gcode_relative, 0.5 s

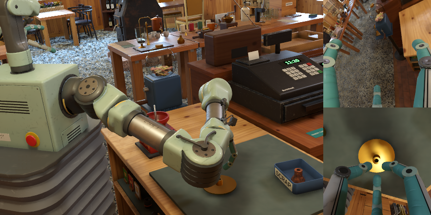R 191 -519 971, 0 0 -100, -78 -62 0, 24, tips 0 -20 147, 17 10 146, -18 10 146. L 419 237 1302, 82 -29 -50, -39 -91 -11, 142, tips 0 82 147, 71 -41 147, -71 -41 147. Base. Camera -832 -774 1590, 86 36 -36, 35 -93 -10

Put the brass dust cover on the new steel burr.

T1 G91 G1 X0.8 Y1.3 Z-23.3 A0.0 B0.0 C0.0 S32.0
T1 M100 (thumb) 0.0 -3.9 0.0
T1 M100 (index) 4.0 2.1 0.1
T1 M100 (middle) -2.9 2.0 0.0
